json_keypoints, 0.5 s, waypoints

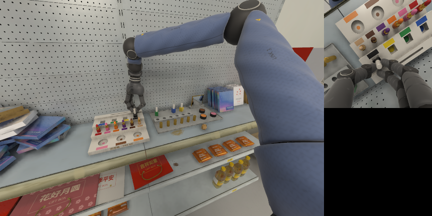R 779 -59 115, 3 11 -99, 59 80 10, 2, tips 0 -14 176, 15 15 178, -15 7 176. Base. Head -18 28. Camera 143 -32 450, 84 -27 -47, -31 -95 0
{"arm": {"points": [775.2, -71.8, 234.3, 772.3, -67.8, 113.9, 785.5, -50.1, 116.3], "thumb": [0.0, -13.5, 175.6], "index": [15.2, 15.2, 177.8], "middle": [-15.2, 7.1, 175.7]}, "base": [0.0, 0.0, 0.000], "head": [-0.316, 0.487]}

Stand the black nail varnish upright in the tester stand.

{"arm": {"points": [775.8, -71.8, 233.2, 773.2, -67.7, 112.9, 785.1, -51.7, 114.9], "thumb": [0.0, -12.1, 175.6], "index": [15.2, 12.2, 176.8], "middle": [-15.2, 7.6, 175.1]}, "base": [0.0, 0.2, 0.000]}
